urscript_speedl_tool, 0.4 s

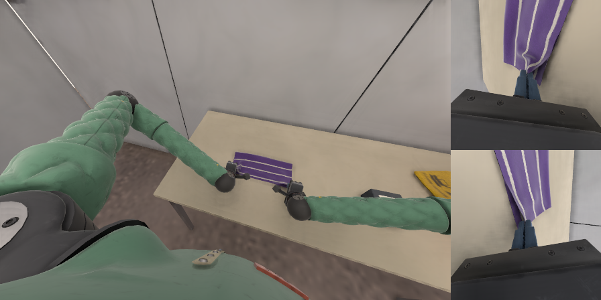R 320 688 357, 23 62 75, 18 -78 60, 2. L 44 687 465, 23 62 75, -18 78 -59, 2. Base. Head 17 49. Camera 716, 0 76 65, 100 0 0

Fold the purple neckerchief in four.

speedl(in_tool([0.000, 0.018, -0.006, 0.04, 0.00, 0.00]), a=5) # right
rq_move(249) # right
speedl(in_tool([-0.002, -0.028, -0.003, -0.04, 0.01, -0.01]), a=5) # left
rq_move(248) # left
set_base([0.000, 0.000, 0.000])
set_head([0.00, 0.00])
